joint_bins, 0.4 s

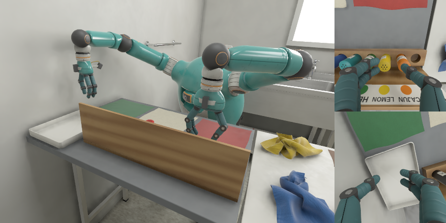R joints 141 57 -106 57 119 -94 -65, 638 -242 141, -2 -1 -100, -2 100 -1, 44, tips 0 -31 146, 12 29 147, -12 30 147. L joints 145 84 -105 90 -67 91 136, 540 337 134, 1 0 -100, -24 97 0, 46, tips 0 32 145, 12 -31 146, -12 -31 146. Torso joints 357. Base. Camera 1008 612 425, -68 -63 -38, -70 72 5

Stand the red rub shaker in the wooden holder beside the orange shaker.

128 128 128 128 128 128 128 89 128 128 128 128 128 128 128 128 128 136 99 130 138 140 122 153 108 128 130 128 128 126 128 128 126 128 128 128 128 128
